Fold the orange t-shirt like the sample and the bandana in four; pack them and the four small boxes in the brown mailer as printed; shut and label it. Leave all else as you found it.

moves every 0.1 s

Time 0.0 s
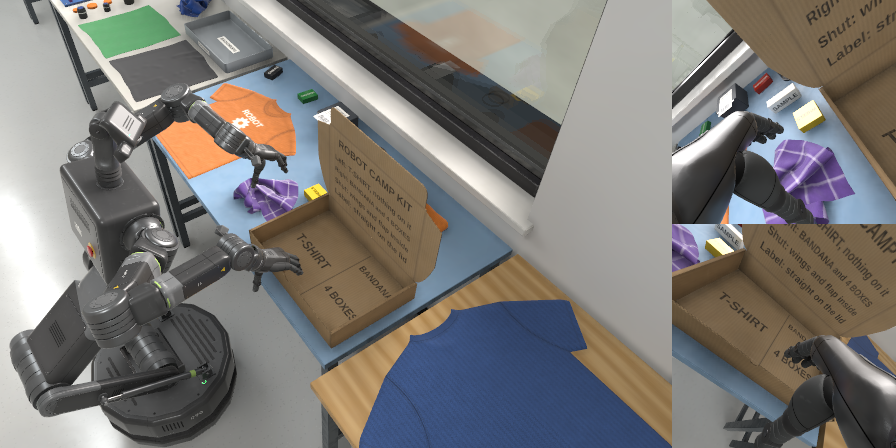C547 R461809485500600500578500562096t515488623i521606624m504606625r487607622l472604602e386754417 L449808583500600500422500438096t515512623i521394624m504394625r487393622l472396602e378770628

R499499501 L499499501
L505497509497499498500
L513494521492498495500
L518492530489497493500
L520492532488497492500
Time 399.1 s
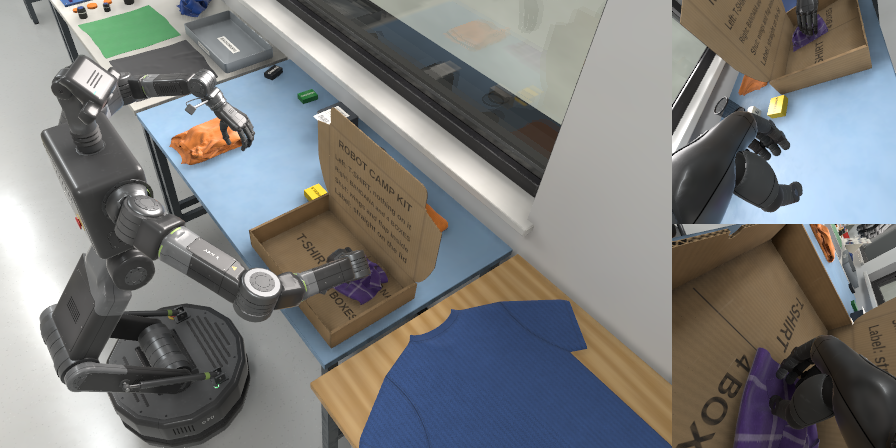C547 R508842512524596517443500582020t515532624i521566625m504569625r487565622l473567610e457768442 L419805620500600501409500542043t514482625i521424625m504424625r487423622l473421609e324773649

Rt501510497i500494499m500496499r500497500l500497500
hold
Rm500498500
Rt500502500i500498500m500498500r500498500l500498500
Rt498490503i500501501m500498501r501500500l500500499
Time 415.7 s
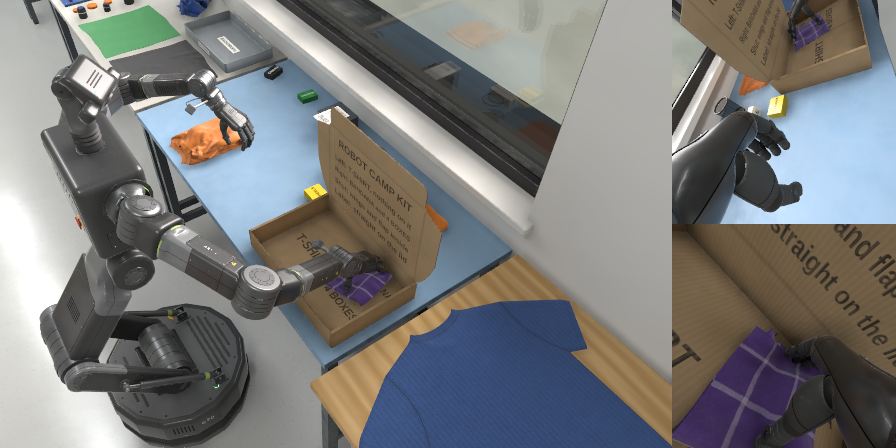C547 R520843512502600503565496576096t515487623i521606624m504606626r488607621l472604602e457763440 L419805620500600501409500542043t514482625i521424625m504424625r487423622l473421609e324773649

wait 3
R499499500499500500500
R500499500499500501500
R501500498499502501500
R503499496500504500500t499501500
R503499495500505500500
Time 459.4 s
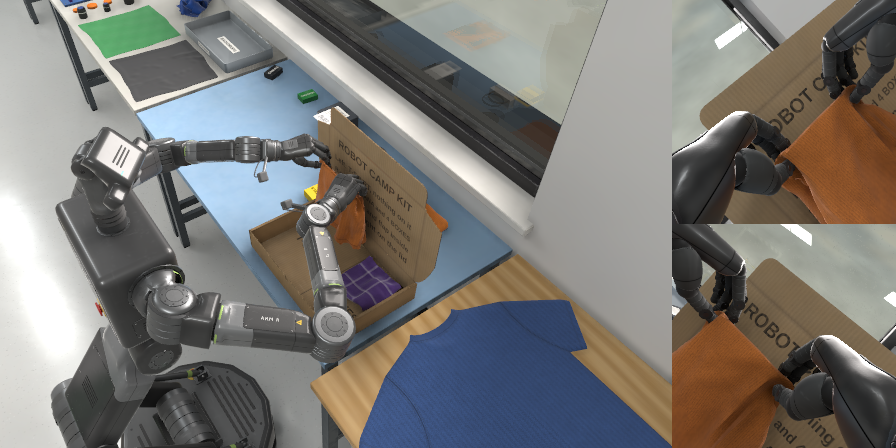C547 R512778535540574555531433567001t517544622i522562627m504559626r487552622l473553610e498766414 L492778564565574518426567494000t518454622i524439626m503440626r487448622l473446609e371782578

R501499499 Li496522491
R501499499500500500500
hold
hold
hold
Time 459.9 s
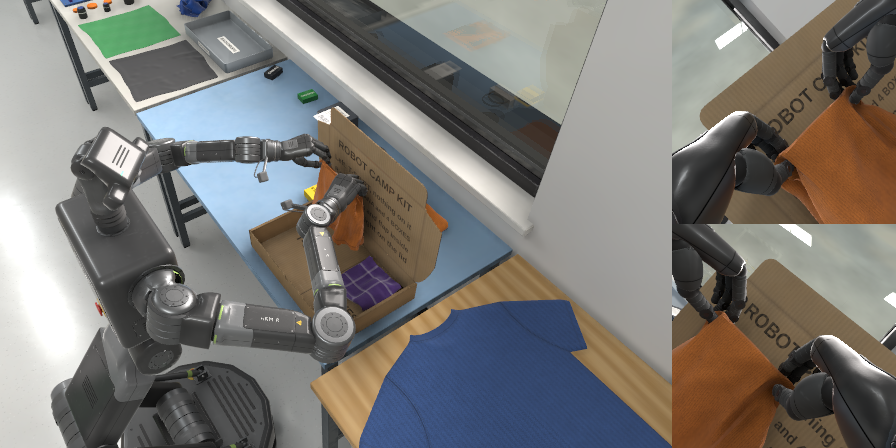C547 R512778536539574555531433567001t518544622i522562627m504559626r487552622l473553610e498766414 L492778564565574518426567494000t516454621i520438626m503441626r487448622l473446609e371782578

hold
hold
hold
hold
hold
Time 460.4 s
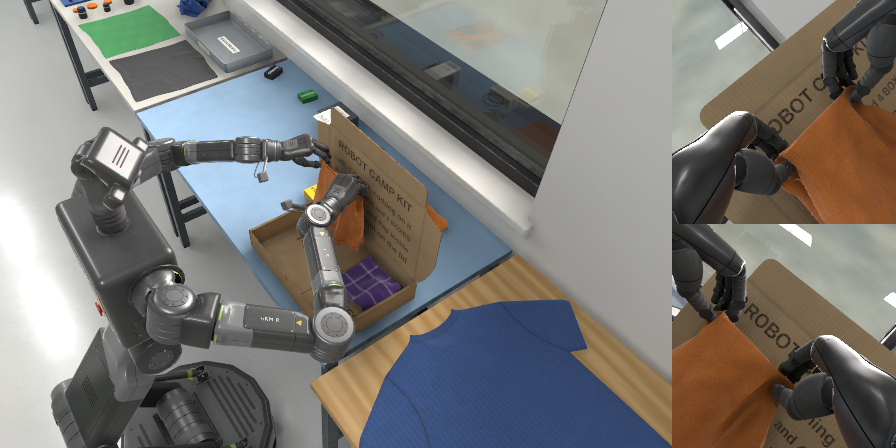C547 R512778536539574555531433567001t518544622i522562627m504559626r487552622l473553610e498766414 L492778564565574518426567494000t516454621i520438626m503441626r487448622l473446609e371782578

hold
hold
hold
hold
hold
R504502500 L502502503501500500500
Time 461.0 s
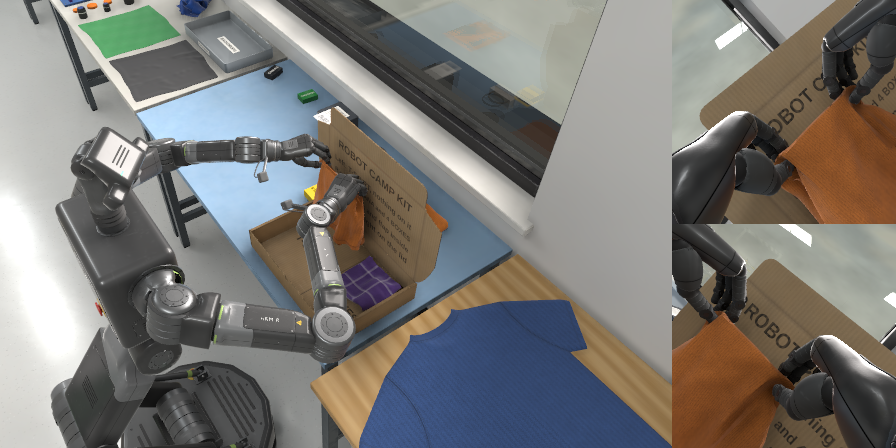C547 R512778536539574555531433567001t518544622i522562627m504559626r487552622l473553610e498766414 L492778564565574518426567494000t516454621i520438626m503441626r487448622l473446609e371782578

R507506502 L505506505
R509510504500500499500 L507510507501500499500
R511513505 L508513508
R509517505501501499500 L507517507
R506519503501501498500 L505520505501500499500
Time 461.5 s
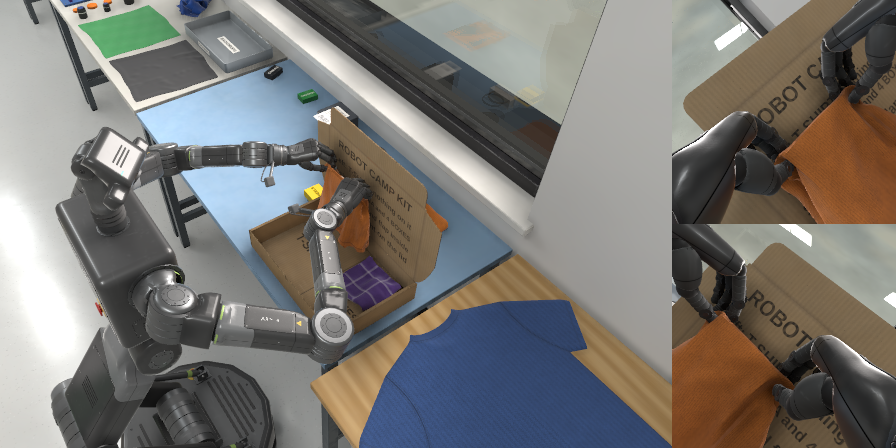C547 R516785539540573556531432567001t518544622i522562627m504559627r487552622l473553610e497770416 L496785567566573519427568495000t516454621i520438626m503441626r487448622l473446609e373785576

R503522500 L501522503
R500523498 L498523500
R496522495e495514497 L495521498500499500500
R493519493e496511495 L492519497
R490517491 L488517493e488510496
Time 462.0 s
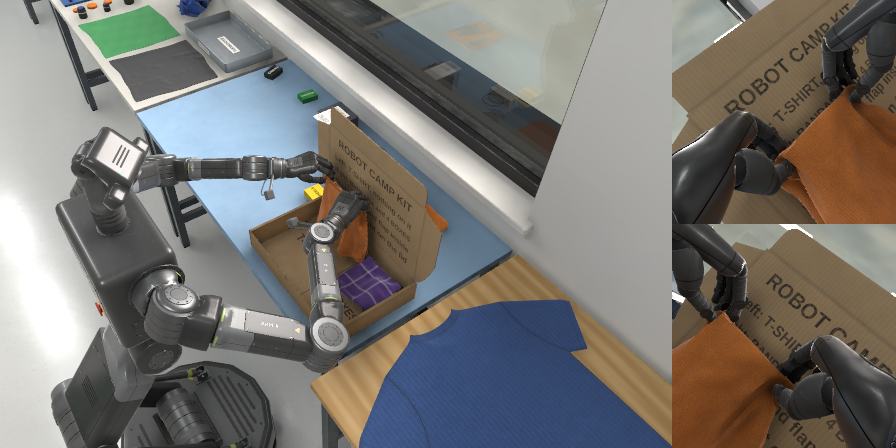C547 R514796537541572556530432567001t518544622i522562627m504559627r487552622l473553610e495777415 L495796566566572519427568495000t516454621i520438626m503441626r487448622l473446609e370793573

R486515489500500501500 L484515491
R484512487 L482512490499500501500
R484511486499501501500 L482511490499500502500
R486509487498501502500 L483509490499500502500
R487507489 L485508491499499502500
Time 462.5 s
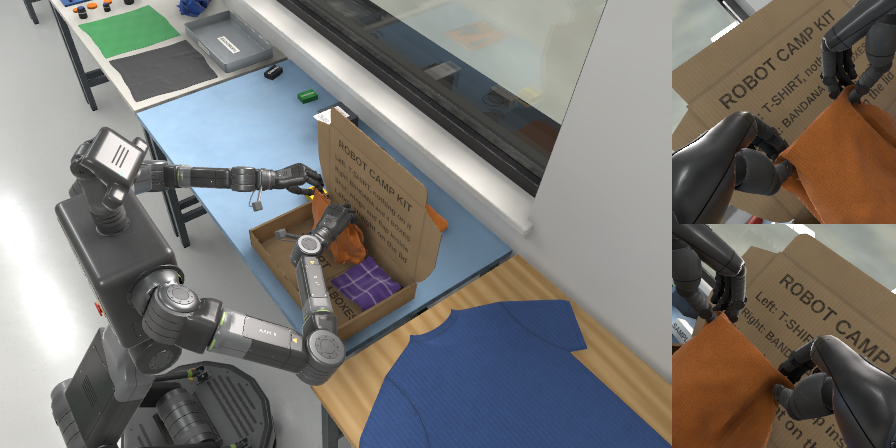C547 R506802531539574555532433567001t518544622i522562627m504559626r487552622l473553610e492782410 L486802560565574518426567494000t516454621i520438626m503441626r487448622l473446609e362797571

R489506491499500501500 L488505493
R492503493 L490503495
R496501495
L497500501500500501500
hold
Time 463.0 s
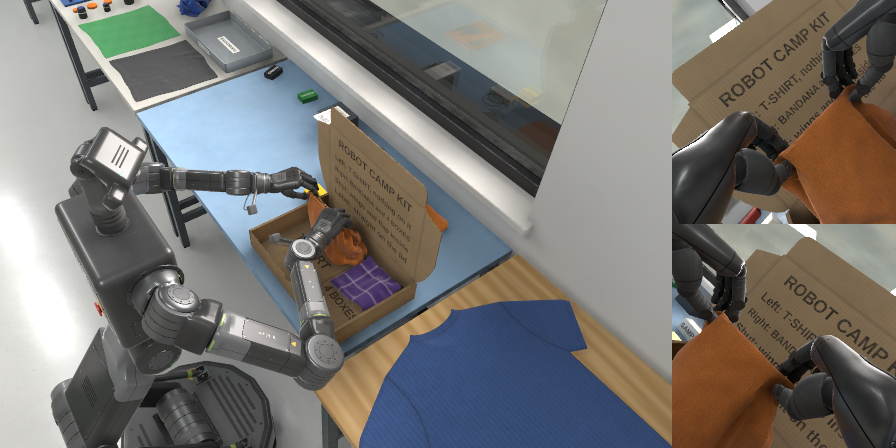C547 R503803529539574555532434568001t518544622i522562627m504559626r487552622l473553610e491784408 L483804558564575518425566494000t516454621i520438626m503441626r487448622l473446609e359798571

hold
hold
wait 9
R498501496499501501500 L496501498
R494503494 L493502496499500501500
R490505491498500502500e500499495 L488504494498500502500
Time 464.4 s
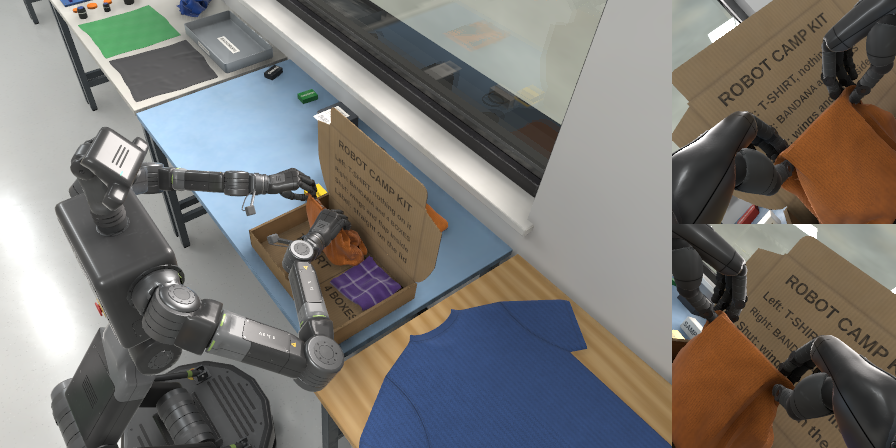C547 R501805528538575554533435568001t518544622i522562627m504559626r487552622l473553610e491784408 L481804557563575517424565493000t516454621i520438626m503441626r487448622l473446609e359798571

R487506489498500502500e500499493 L485506492498499503500
R485507488498500503500 L483508490498499503500
R484509487498501503500 L482510489498500503500
R484511487497501504500 L482511489498500504500
R485512487496500504500 L483511490497500505500
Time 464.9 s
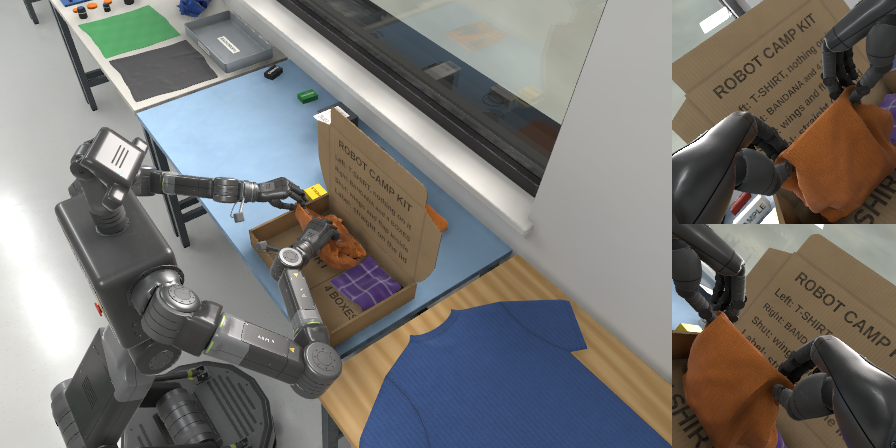C547 R492809522533580550537440571001t518544622i522562627m504559626r487552622l473553610e490785404 L472809550559580514421560490000t516454621i520439626m503441626r487448622l473446609e353800570

R485513488496500505500 L484513491497500506500
R485514488496500506500 L484515491496500506500t503476487
R486516488496500506500e499500495 L484515490496499506500
R487516489495500505500 L485516491496499506500e492498501
R488517490495501506500 L486517492496500507500e493497502
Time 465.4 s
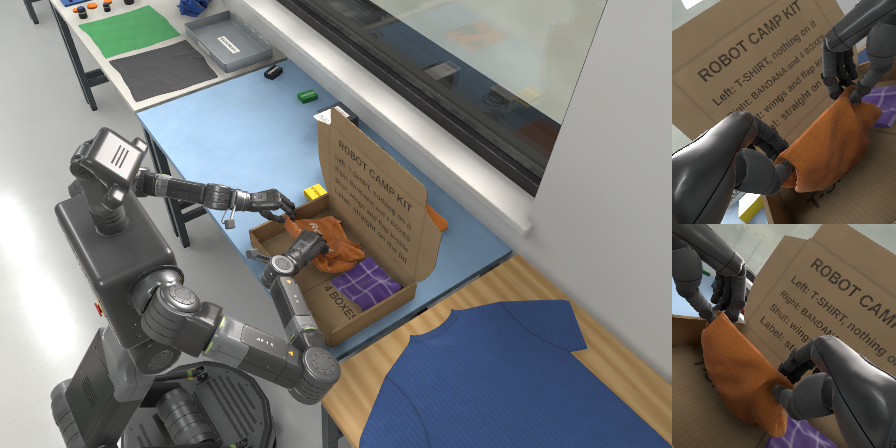C547 R484817516524586545542449575002t517544622i522562627m504559626r487552622l473553610e489786401 L464818545550586508415551486000t516454622i520439626m503441626r487448622l473446609e348800569

R489517491495501506500 L488517494496500507500e494499500
R491517492496500505500 L489518494496500506500e494501499
R492516493496500505500 L491516495497500505500
R494514494497500504500 L493514496498500504500
R496510496498500503500 L495510498498500503500
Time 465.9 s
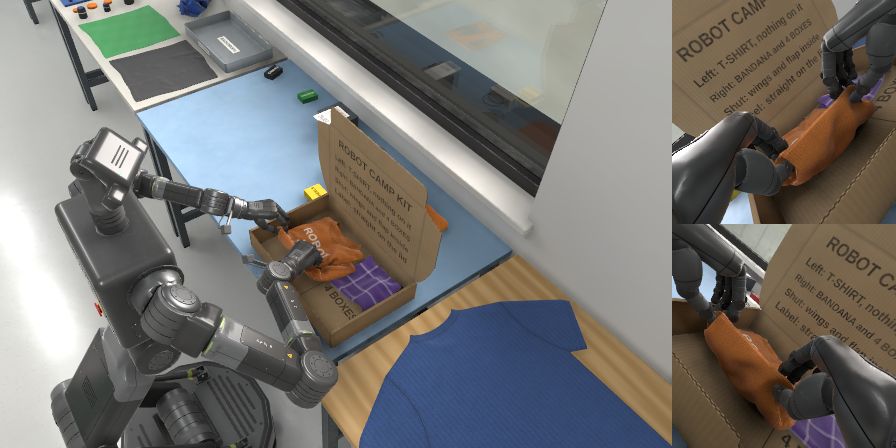C547 R479826513517590539546457578002t517544622i522562627m504559626r487552622l473553610e488788400 L459826541543590502411543484000t516455622i520439626m503441626r487448622l473446609e345800569

R499506497 L497505500499500502500
L498502501
hold
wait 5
R498505497497500502500 L497505500498499503500
R496510496496500505500 L495510499497499506500
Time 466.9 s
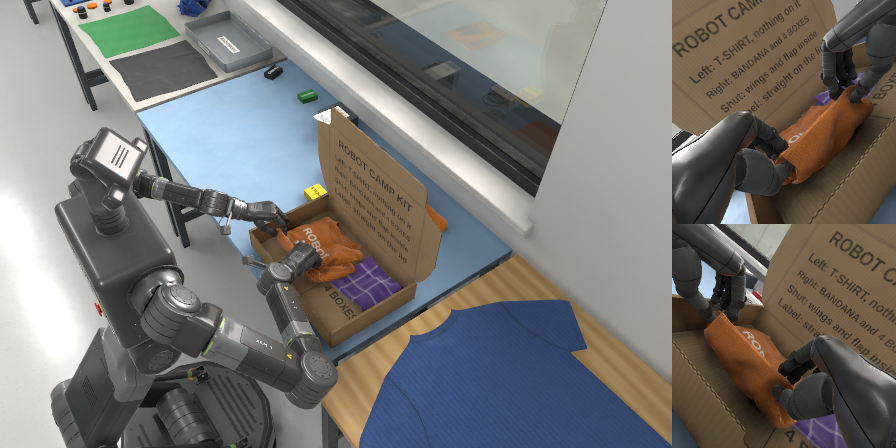C547 R478827512515591538547460579002t517544622i522562627m504559626r487552622l473553610e488788400 L458827541541591501410540483000t516455622i520439626m503441626r487448622l473446609e345800569

R495511495495501506500 L494511498496500507500
R496511495496501506500 L495510498496500506500
R498507497497500504500 L496507499
hold
L499500501500500501500
